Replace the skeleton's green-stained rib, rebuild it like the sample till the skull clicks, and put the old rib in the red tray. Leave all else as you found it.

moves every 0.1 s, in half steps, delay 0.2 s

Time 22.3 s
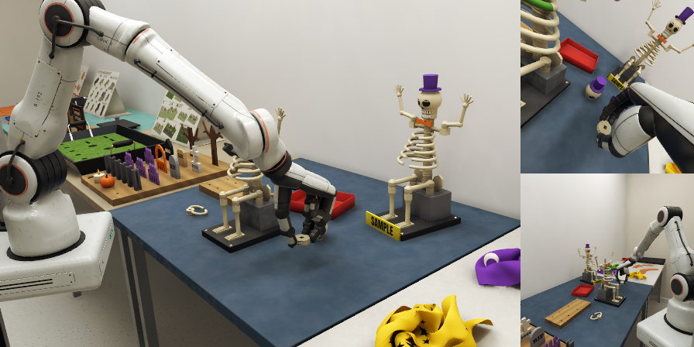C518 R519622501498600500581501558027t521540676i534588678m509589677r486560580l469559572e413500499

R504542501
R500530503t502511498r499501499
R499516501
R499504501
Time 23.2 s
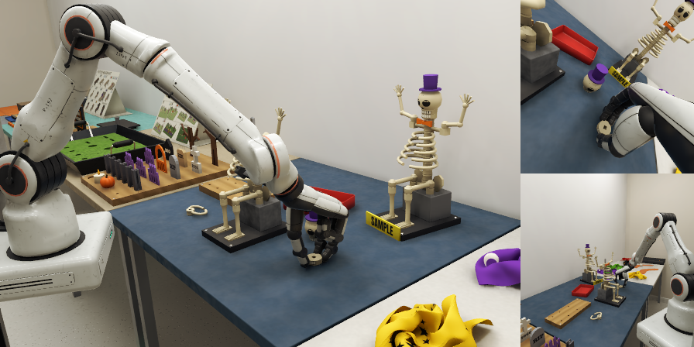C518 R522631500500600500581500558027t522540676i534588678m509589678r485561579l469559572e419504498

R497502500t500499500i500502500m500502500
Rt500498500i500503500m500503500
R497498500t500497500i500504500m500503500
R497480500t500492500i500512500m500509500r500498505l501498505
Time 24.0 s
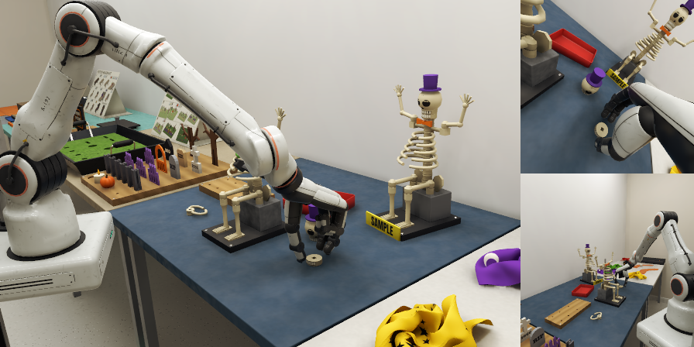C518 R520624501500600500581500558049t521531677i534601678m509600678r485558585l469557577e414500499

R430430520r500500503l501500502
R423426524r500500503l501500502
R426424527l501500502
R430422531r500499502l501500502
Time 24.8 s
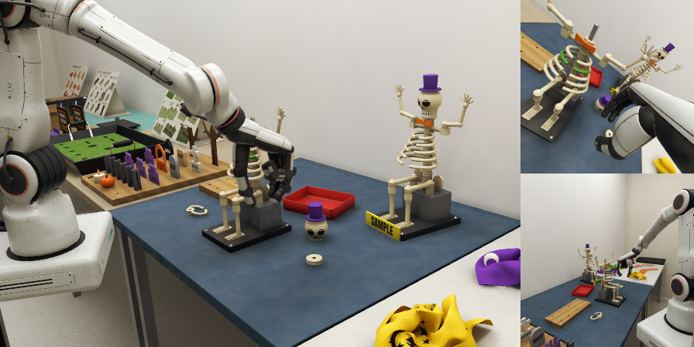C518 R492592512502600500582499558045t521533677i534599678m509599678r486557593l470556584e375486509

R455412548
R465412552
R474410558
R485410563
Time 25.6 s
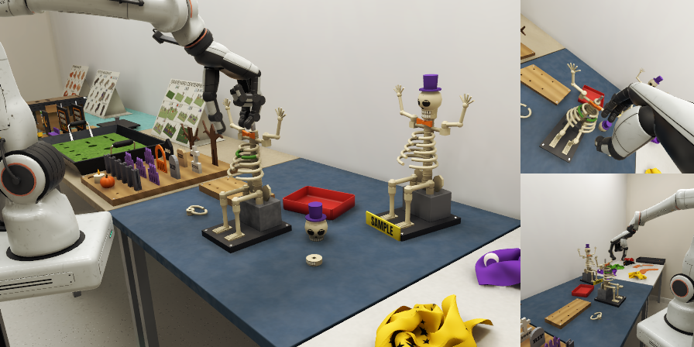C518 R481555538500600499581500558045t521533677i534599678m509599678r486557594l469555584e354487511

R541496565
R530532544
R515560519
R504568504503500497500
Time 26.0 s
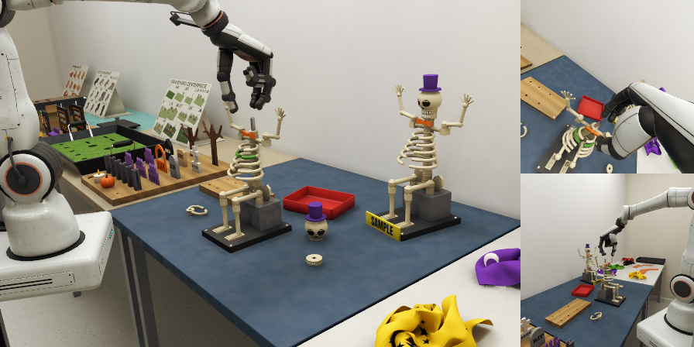C518 R489555553499600499581502558045t521534677i534599678m509599678r486557594l469555584e364486511

R500562500
R499544499
R498528496
R498512496
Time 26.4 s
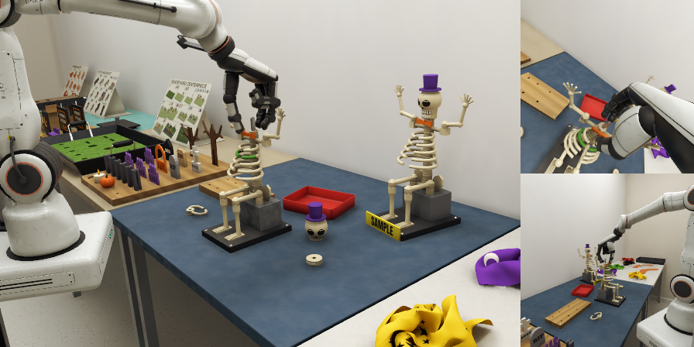C518 R490567553500600500581500558045t521534677i534599678m509599678r486557594l469555584e366486511

hold
R499498499
hold
hold
hold
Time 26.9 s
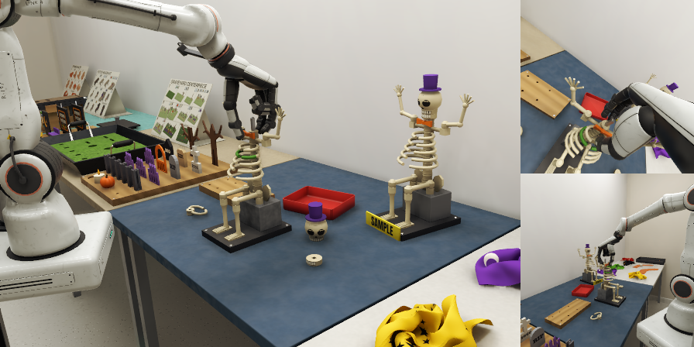C518 R490568553500600500581500558044t521534677i534599678m509599678r486557594l469555584e366486511

Rt500506500i500495500m500494500
Rt500511500i500490500m500489500
Rt500512500i500489500m500488500
Rt500511500i500489500m500489500
Rt500499500i500499500m499500500
Rt500502498m499498498
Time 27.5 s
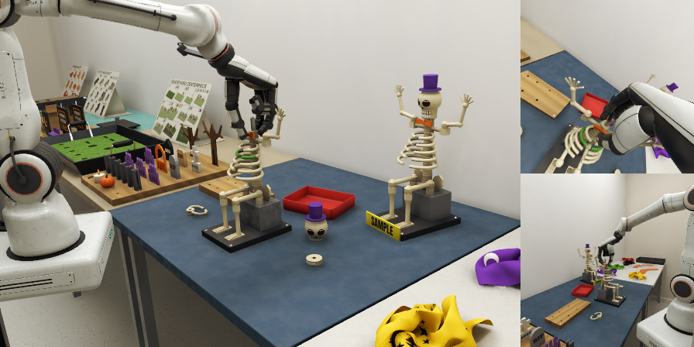C518 R490568553500600500581500558024t521543677i534589679m509589679r486557594l469555584e366486511

Rt501506497i499499498m500497497r500501496l501501497
Rt501508498i499497499m500496498r500500496l501501496
R499486499r500500496
R499466499m500496499r500500496l501501496
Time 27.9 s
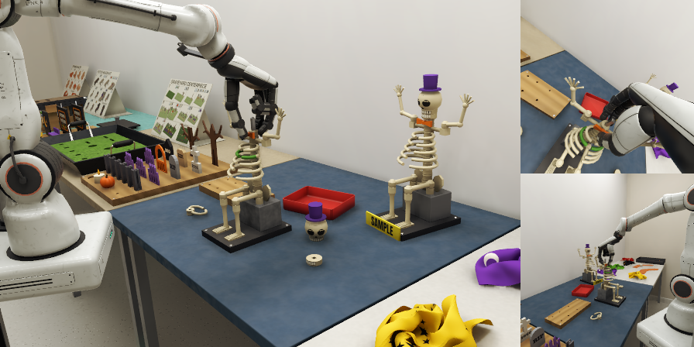C518 R490568553500600500581500558024t522544676i534590677m509589678r486557591l470556582e366486511

R499446499i500496499m500495499r500500496
R499432499r500501496l501501497
R503432511500502500500r500501496l500501497
R508442532500504500500
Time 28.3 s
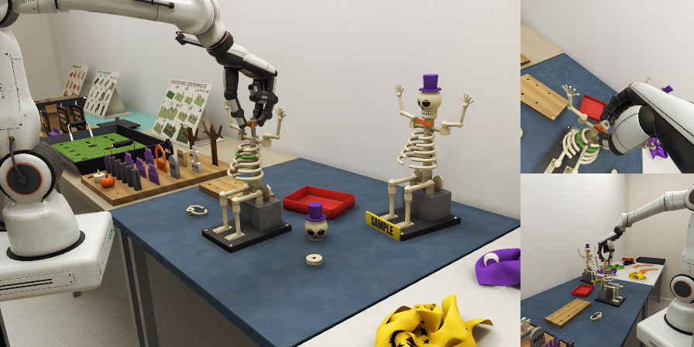C518 R490558553500600500581500558024t522544676i534590678m509589678r486557586l470557578e364486511

R515464557499508501500t500508498i499496499r500501496l500501497
R521486580500514500500r500501496l500501497
R525508594500520500500t500509498i499495499m500495498l500501497
R525522597501520499500r499502498
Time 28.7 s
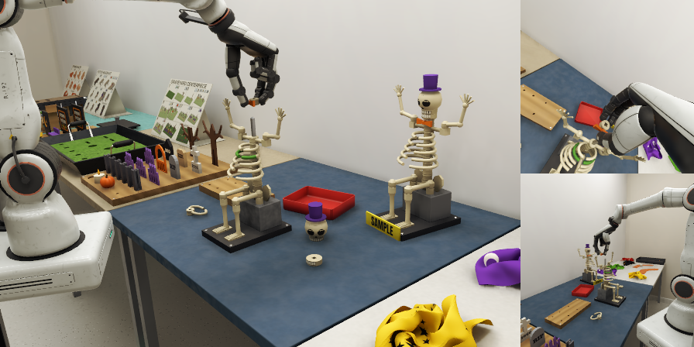C518 R493549565500600500585500553023t522544676i534589678m509589678r486558582l469559574e369486512

R524532598501520499500
R522538591501520496500
R523546590501520496500i499496499r500502499
R522550586503520497500
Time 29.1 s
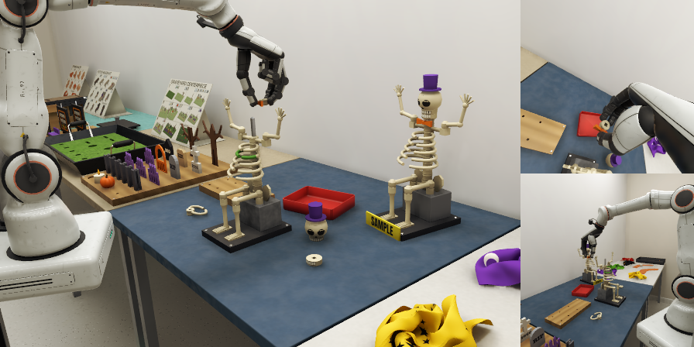C518 R499556586499600499592501538023t521544676i534589678m509588678r485560580l469559572e380487519

R520558581501520499500
R520564579501520499500
R518568574503520497500
R517574570501520496500
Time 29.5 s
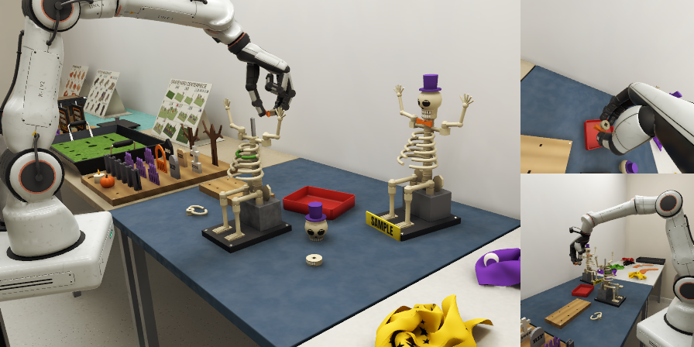C518 R504571607499600500598501521023t521544676i533589678m509588678r486561579l469559572e391491530

R515576563500520497500
R514584559501520499500
R513588550503520497500
R510590542503520497500
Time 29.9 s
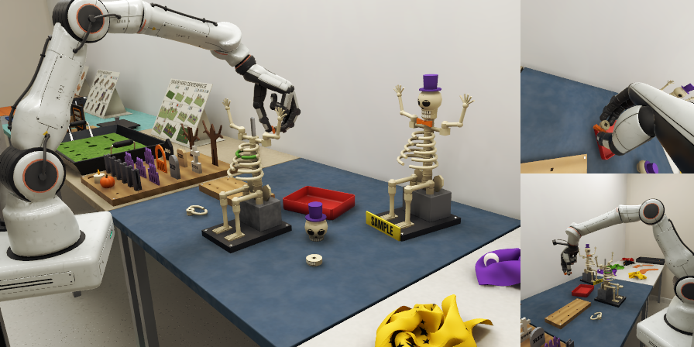C518 R507586620499600499600501507023t521544676i533589678m509588678r486561579l469559572e401499544

R508596535501520499500
R507600528501520499500
R505598518500518497500
R500598511500514497500
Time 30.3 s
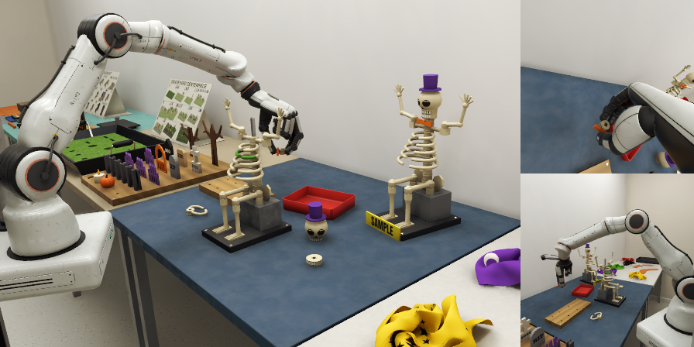C518 R510607629499600500600501492023t521544676i533589678m509588678r486561579l469559572e409510555

R499586504501508499500
R499570499
R500548497
R500530497
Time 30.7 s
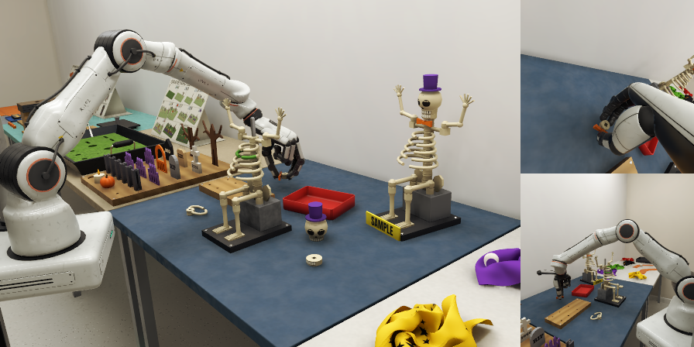C518 R510628631500600500599500484023t521544676i533589678m509588678r486561579l469559572e413518562

R498516496
Rt501502500
Rt501503499m500497499
R498512496t501504499i500497499m500496499
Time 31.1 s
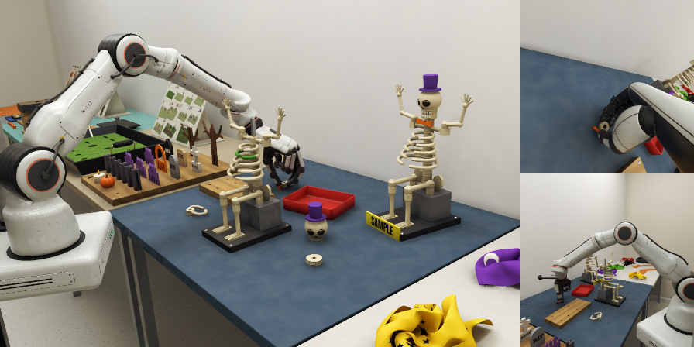C518 R511630631500600500599500485016t521549675i533587677m509586677r486561579l469559572e414519563

Rt501505499
R496510496t501502500i500499500m500498500
R496508496t500500501i500501500m500501500
Rt500499500
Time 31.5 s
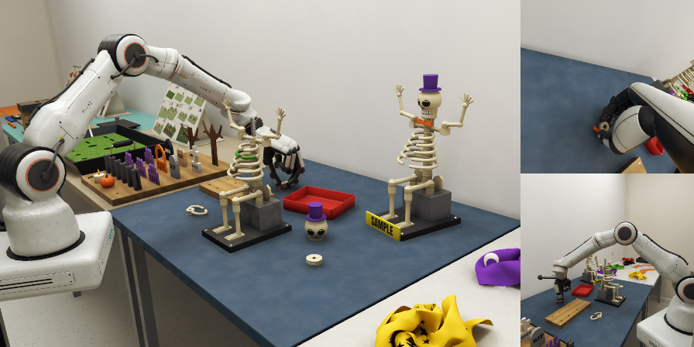C518 R511630631500600501599500485016t521549675i533587677m509586677r486561579l469559572e414519563

Rt500498500i500502500m500502500
Rt500497500i500503500m500503500
Rt500496500i500503500m500503500
R496496496t500490501i500506500m500509500r500498505l501498504
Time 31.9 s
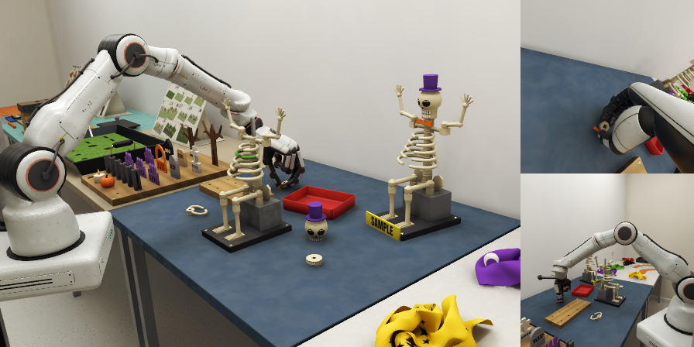C518 R510630631500600500599500485019t521548675i533589677m509588677r486561579l469559572e414519563

R497474494t500488502i500506501l500498504
R497444489t500489502r500497510l501497508
R495422479500498500500t500496501r500499506l500499505
R490410466500492500500t500501500i500501500m500500501r500500505l501500505
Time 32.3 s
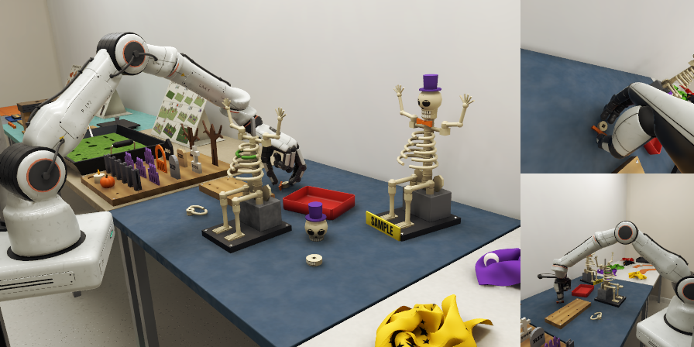C518 R510623630500600500599500485040t521535677i533595678m509597677r486558587l469556579e412517561

R487408452499484501500r500500503l501500502
R485404445499480501500t500501500r500499504l501500502
R485404443499480501500r500500503l500500502
R485410440499482501500r500499502l500500502
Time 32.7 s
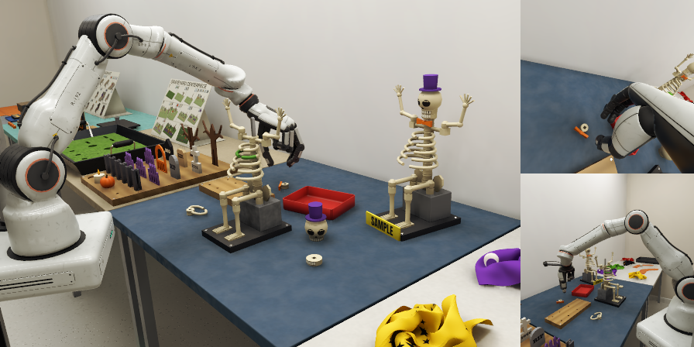C518 R508605621501600500600499495039t521536677i534596678m509597678r486558591l470556582e405504549

R484410438500482503500
R482410437500480503500l501499501
R485410434499480501500
R483412433499480501500
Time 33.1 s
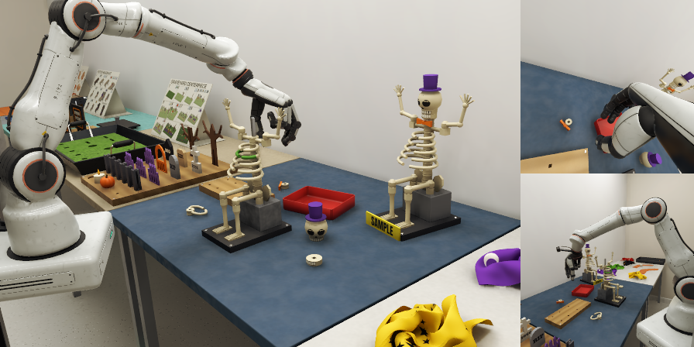C518 R504583606501600500599499512039t521536677i534596678m509597678r486557594l470556584e395494535

R482414434500480503500
R482414431500480503500
R483416427499482501500
R483418424499482501500
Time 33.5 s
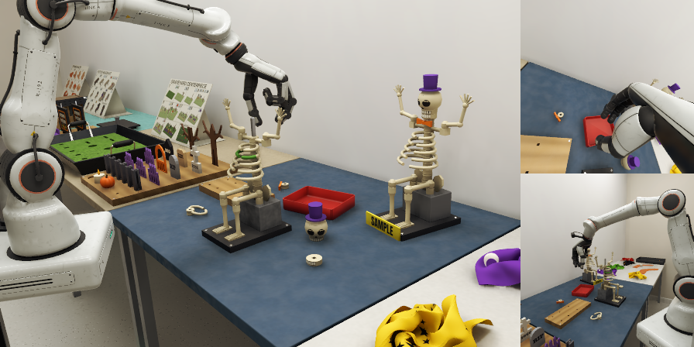C518 R501566593501600500597499525039t521536677i534596678m509597678r486557594l470555584e384488523

R482420423500480503500
R480426419500480503500
R478432414500480503500
R477448410500482503500
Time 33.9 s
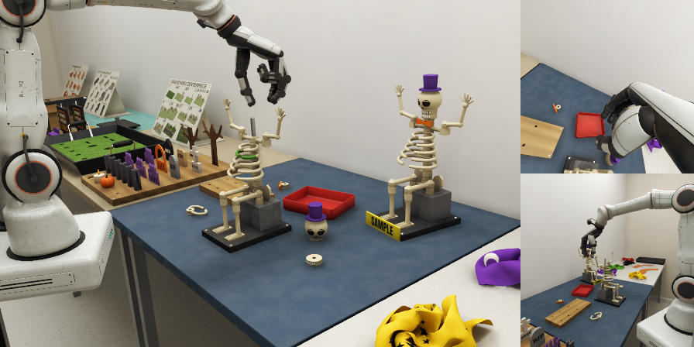C518 R497549577501600500592499539039t521536677i534596678m509597678r486557594l470555584e374486514

R478476412499482501500
R482516423499482501500
R487560444500482503500
R492586465499486504500
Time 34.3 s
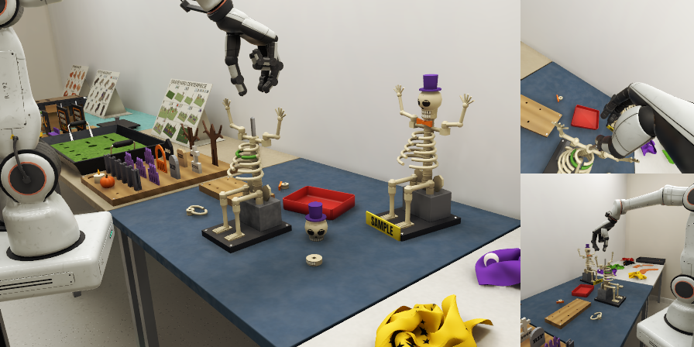C518 R491546557501600501584498554039t521536677i533596678m509597678r486557594l470555584e365486511

R495588485499492501500
R495578493
R497566497
R499550499
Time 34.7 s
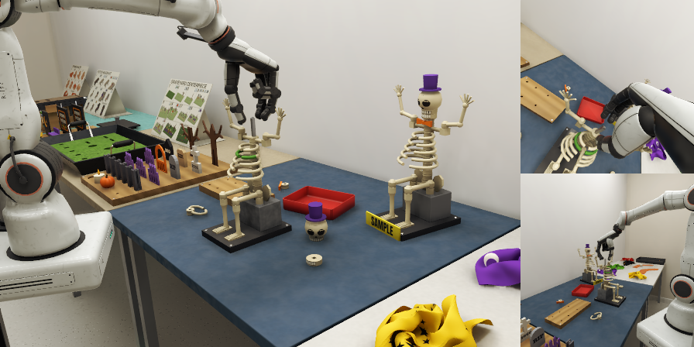C518 R491563554500600500581500559039t521536677i534596678m509597678r486557594l470555584e366486511

R499536499
R499520499
hold
hold
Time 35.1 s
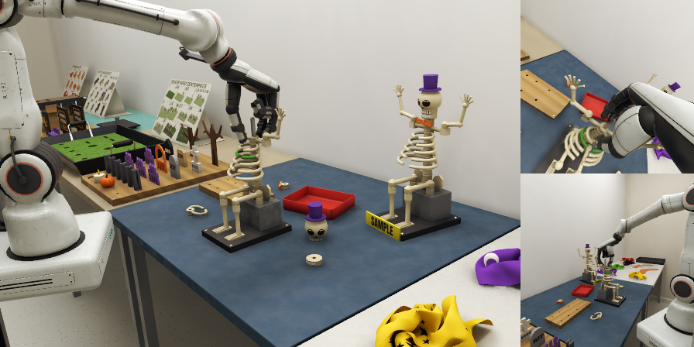C518 R491571554500600500581500558039t521536677i533596678m509597678r486557594l470555584e367486511

hold
Rt500506500i500494500m500494500
Rt500512500i500489500m500488500
Rt500513500i500488500m500487500
Rt500512500i500489500m500493500
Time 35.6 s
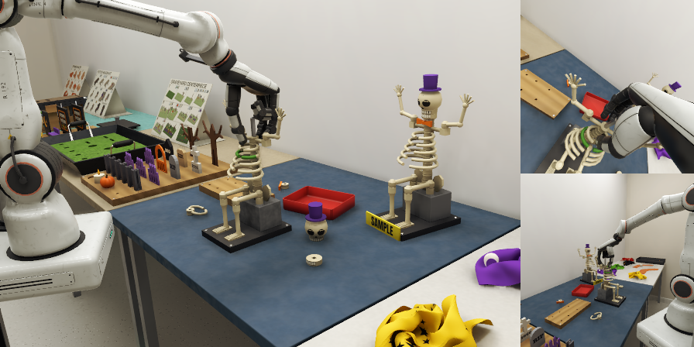C518 R491572554500600500581500558033t521539677i534593678m509594678r486557594l470555584e367486511

Rt500504500i500494500m500499500
Rt501504498i500498499m500496498
Rt501511495i499495497m499492496r500501497l500501497
Rt502514495i498494497m499491496r500500496l501500496
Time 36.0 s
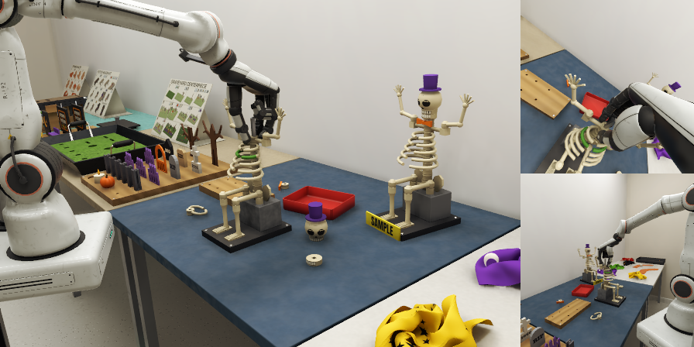C518 R491571554500600500581500558016t521547677i534584679m509586679r486557594l470555584e367486511

R499490499r500500496l501501496
R499472499i498493498r500500496l501501496
R499452499i499493498r500500496
R499440499r500500496l500501497
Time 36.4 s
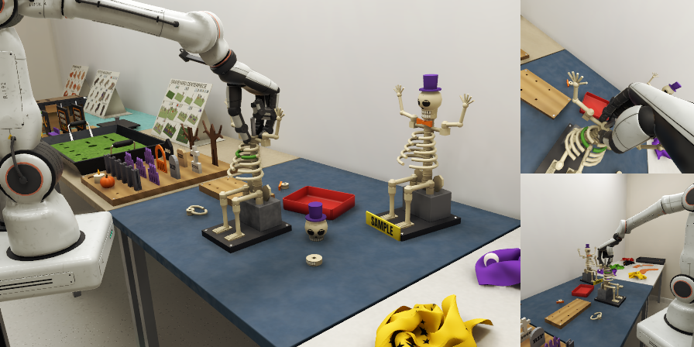C518 R491569554500600500581499558015t521548676i533584678m508584678r486557589l470556580e367486511

R499438499r500501496l500501497
R500440497
R499452486t501513496r499501496l500501497
R497472468499498501500t501515496i498492498m500492497r499501496l500501497
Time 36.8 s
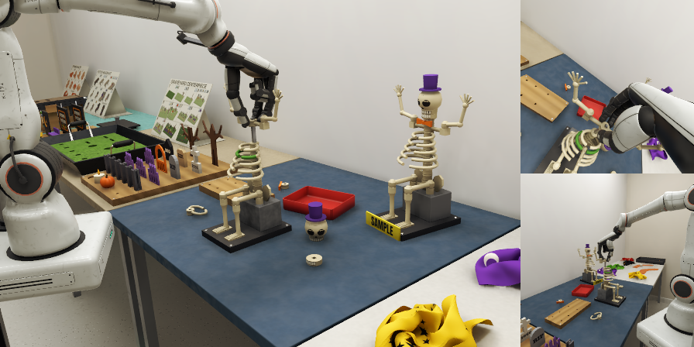C518 R491558554501600500581499558014t521548676i534584678m508584678r486557585l470558576e365486511

R494496442500494503500t501517495i498491497m500491497
R493516420501488501500t501518495r500502498l500501498
R492534408500484500500t501519494m500490496
R492546405499482501500r500502499
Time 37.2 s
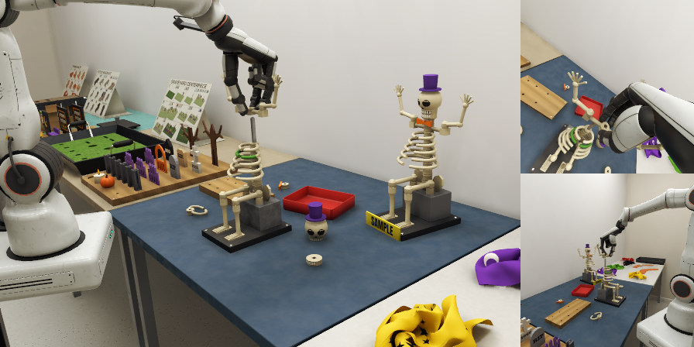C518 R490554542500600500578499563014t521548676i534583678m509584678r486559580l469559573e364486511

R492556411500482503500r499502499
R491564418500484503500
R493572425499484501500
R492578432499482501500
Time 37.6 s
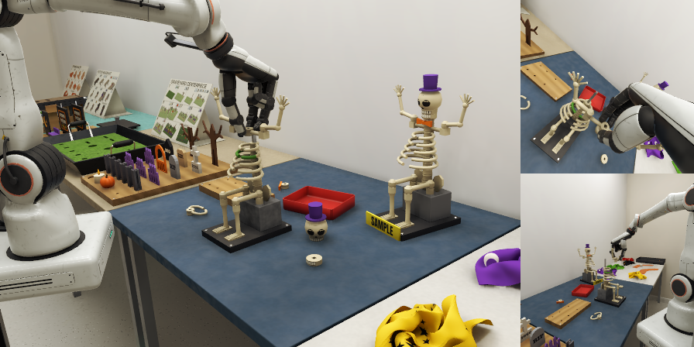C518 R488564525501600501570499571014t521548676i534583678m509584678r486561579l469560572e368486511

R493584439499482501500
R494588445499482501500
R494592454499482501500
R494594462497484500500
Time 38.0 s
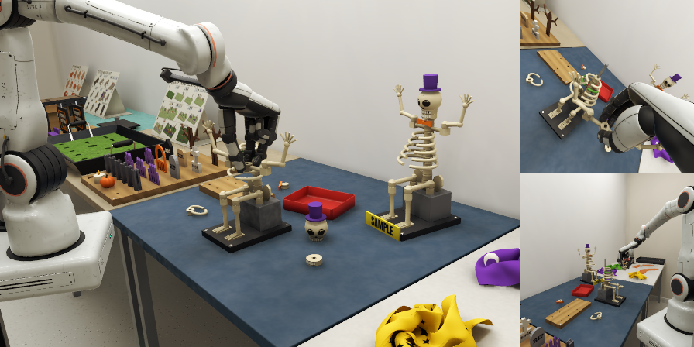C518 R487582510501600501560499580014t521548676i534583678m509584678r485561579l469560572e379487507

R496596469497484500500
R496598477499482501500
R498598485500484500500
R498594490499488499500
